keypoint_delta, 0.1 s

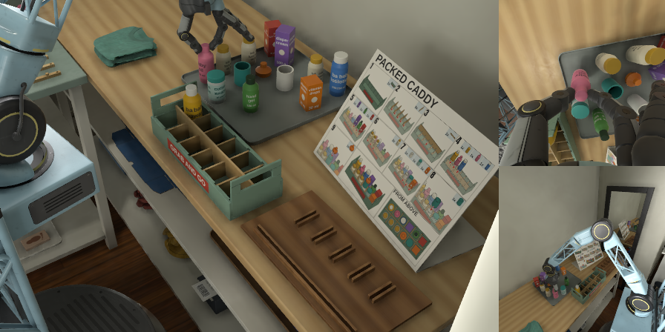R -122 841 1448, 4 100 2, 94 -4 35, 17, tips 0 -23 175, 30 121 160, 0 18 177, -30 120 160. Base. Camera 1778, 0 67 75, 100 0 0

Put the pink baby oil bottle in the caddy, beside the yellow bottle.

R501448488515499505485500495t500523490i500492506m500465482r500492506
